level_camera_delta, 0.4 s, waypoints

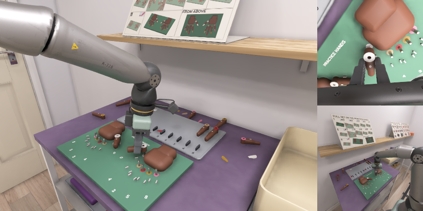R -73 365 489, -17 98 -3, 12 -1 -99, 18. Base. Camera 414, -1 42 91, 100 2 0

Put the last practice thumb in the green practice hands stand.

R501503500500499500482 B500500500
